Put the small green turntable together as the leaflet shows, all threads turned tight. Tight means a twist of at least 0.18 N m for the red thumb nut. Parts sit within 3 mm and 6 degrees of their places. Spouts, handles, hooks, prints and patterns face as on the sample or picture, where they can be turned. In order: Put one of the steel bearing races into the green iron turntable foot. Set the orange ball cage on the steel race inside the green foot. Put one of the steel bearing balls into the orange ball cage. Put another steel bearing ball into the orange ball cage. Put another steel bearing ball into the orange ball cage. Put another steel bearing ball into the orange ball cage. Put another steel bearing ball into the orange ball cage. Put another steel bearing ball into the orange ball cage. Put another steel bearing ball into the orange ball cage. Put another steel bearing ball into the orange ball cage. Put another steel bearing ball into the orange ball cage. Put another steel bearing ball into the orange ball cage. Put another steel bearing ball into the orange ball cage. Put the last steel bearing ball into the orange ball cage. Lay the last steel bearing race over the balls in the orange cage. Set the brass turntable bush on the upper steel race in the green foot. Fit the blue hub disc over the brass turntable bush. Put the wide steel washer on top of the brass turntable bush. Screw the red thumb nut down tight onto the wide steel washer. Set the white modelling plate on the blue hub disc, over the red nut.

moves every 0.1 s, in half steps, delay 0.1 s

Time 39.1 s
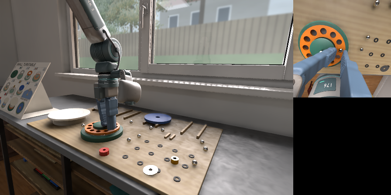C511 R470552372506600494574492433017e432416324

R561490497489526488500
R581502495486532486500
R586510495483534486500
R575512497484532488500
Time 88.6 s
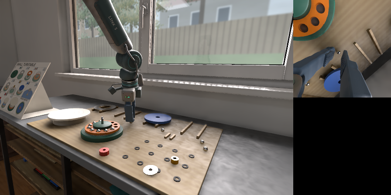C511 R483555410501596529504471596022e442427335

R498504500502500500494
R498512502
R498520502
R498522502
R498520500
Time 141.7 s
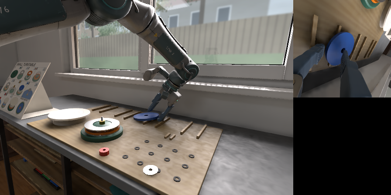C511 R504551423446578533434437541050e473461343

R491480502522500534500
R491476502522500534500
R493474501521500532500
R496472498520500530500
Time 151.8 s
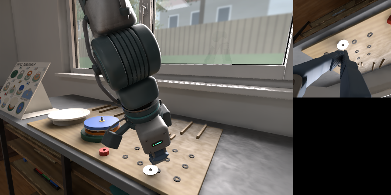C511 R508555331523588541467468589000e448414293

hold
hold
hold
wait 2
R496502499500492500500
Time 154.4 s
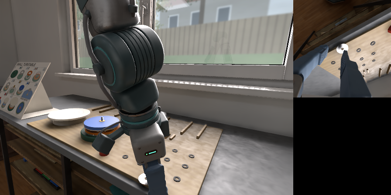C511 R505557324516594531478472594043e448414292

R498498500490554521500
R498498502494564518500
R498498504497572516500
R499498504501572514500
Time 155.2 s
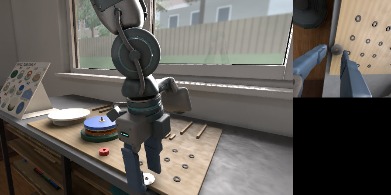C511 R505558326515598516562478576044e447414298

R500498500503514500500
hold
hold
hold
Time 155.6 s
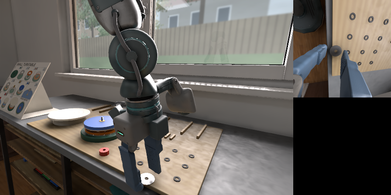C511 R506558326516597516568477569044e447414298

hold
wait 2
R497504500501500499500
R496512499503500497500
R496516496
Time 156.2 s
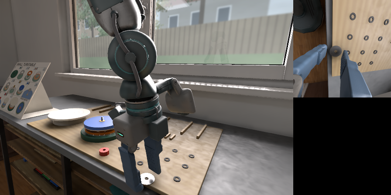C511 R505558326516597517568477569044e447414298

R496512496
R497506497
hold
hold
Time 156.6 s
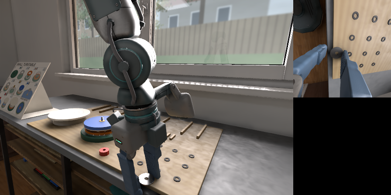C511 R505561326517597518568475569044e449415298

R499502499500500500486
hold
hold
hold
hold
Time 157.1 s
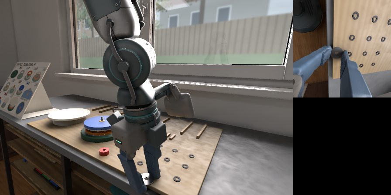C511 R505561326517597518568475569032e449415298

hold
R499500499500500500504
R497500500500500500497
hold
R497502500500500500494
hold
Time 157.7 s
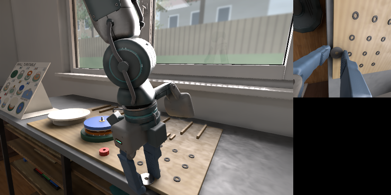C511 R505561326517597518568475569032e449415298

hold
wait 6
R497490503
R493478507
R478466526
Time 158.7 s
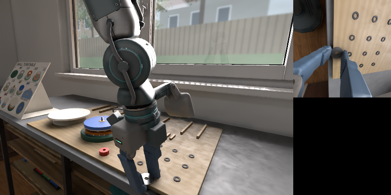C511 R505560326517597518568476569032e449415298

R461462548
R444466571
R439472583
R435476587500500500500
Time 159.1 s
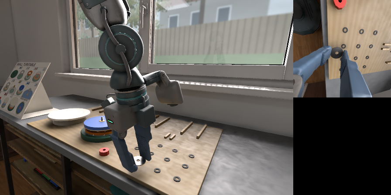C511 R498554335517597517568475569032e440412300

R435476587
R434474589
R434474589
R434474589
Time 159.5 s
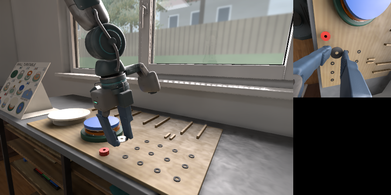C511 R485549353518597517568476569032e431410305

R434474589
R437476586
R439478580
R449482570
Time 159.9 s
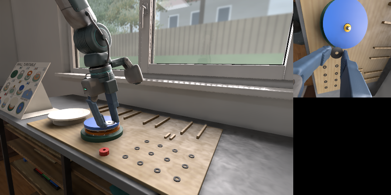C511 R472544371518597517568476569032e424409310

R460486555
R474494533
R485502516
R493504504
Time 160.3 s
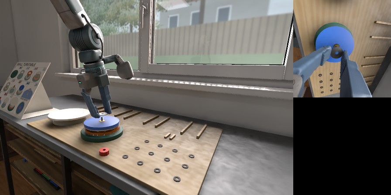C511 R464542383518597517568476569032e421410314

hold
hold
hold
R500498500
hold
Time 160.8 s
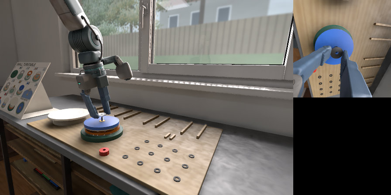C511 R463543384517597517568476569032e421410315

hold
hold
R499502499
R499508499
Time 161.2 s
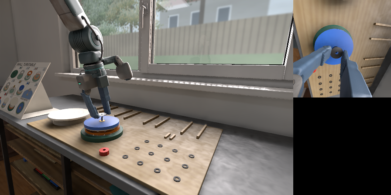C511 R463543384517597517568476569032e421410315

R499510499499500499500
R499506499
R499504499
R500504497
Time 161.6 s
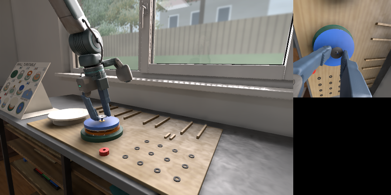C511 R463545384518597517568476569032e422411317

hold
hold
R499498499
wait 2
R499500499497500503500
R499504499493500507500
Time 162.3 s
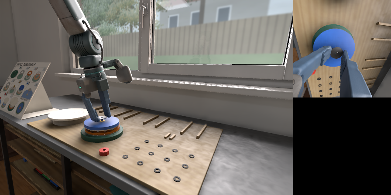C511 R463546384518597517568476569032e422411317

R500508500489500512500
R500508500488500513500
R499506499489500512500
R499504499493500507500
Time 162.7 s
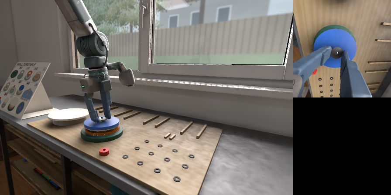C511 R463548384511599510569486571032e425413321

R499502499496500504500
hold
hold
hold
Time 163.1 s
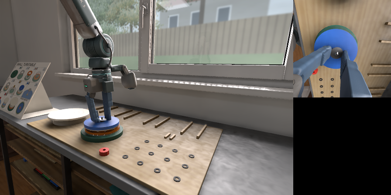C511 R463549384506600506570491571032e427415323

R499498499501500499506
hold
hold
hold
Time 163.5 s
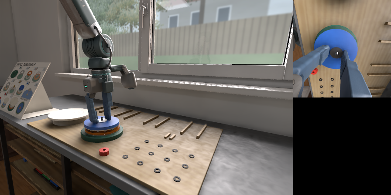C511 R463549384507600506569491571038e427415323

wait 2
R499496499
R500494500
R503492503
hold
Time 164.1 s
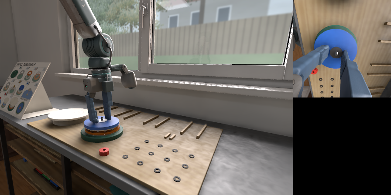C511 R463548384507600506570491571038e427414323

hold
hold
R497486497
R497472494500496500497
R500464483500480500500
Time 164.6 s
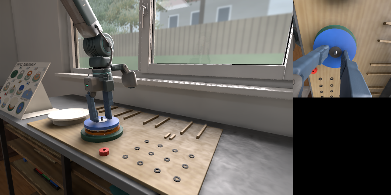C511 R464547384507600506570491571038e426414322

R503466469500462500500
R505482455501446499500
R507500450502436499500
R506512445500432500500
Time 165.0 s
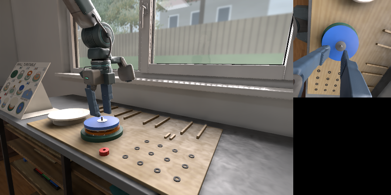C511 R464541379506599508551490586035e424411315

R505514445500432500500
R505514444500432500500
R506512444500430500500
R506512445502430500500
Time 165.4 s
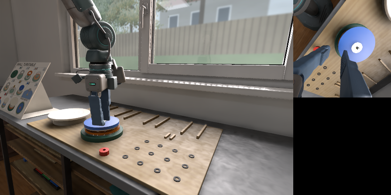C511 R466544368501599511505489599035e425410310

R505514446502432502500
R504514446500432502500
R504514447500434500500
R504520456500446500500
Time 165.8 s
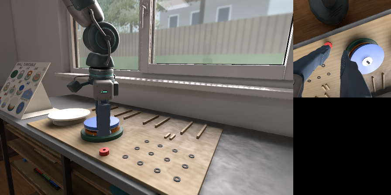C511 R467548357495599511457488590035e428410307

R502526469500462500500
R500526483498480499500
R499520492498492499500
R497510497
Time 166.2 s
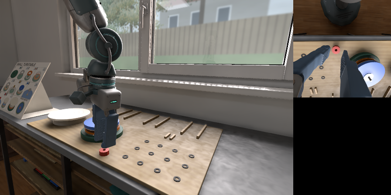C511 R468553350492599509433488573035e432411307

R499502499
hold
hold
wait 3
R499506499
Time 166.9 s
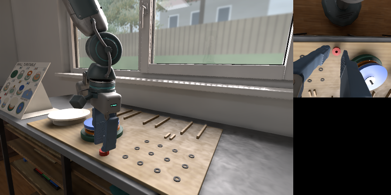C511 R468554350492599509433488573035e433411308

R500516500
R499522501
R497522500
R499520499
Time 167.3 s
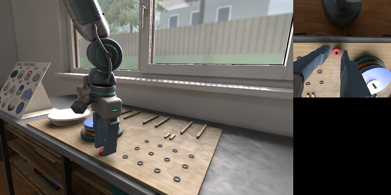C511 R469558350492599509433488573035e435413310

R499516499
hold
hold
R496502499501500501481
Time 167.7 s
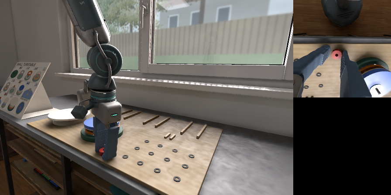C511 R469560350493599509433489573035e438414312

hold
hold
hold
hold
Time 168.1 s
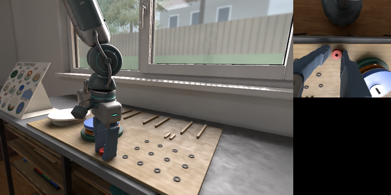C511 R469560350493599509433489573034e438414312

R499500499
hold
hold
R498488499500498500500
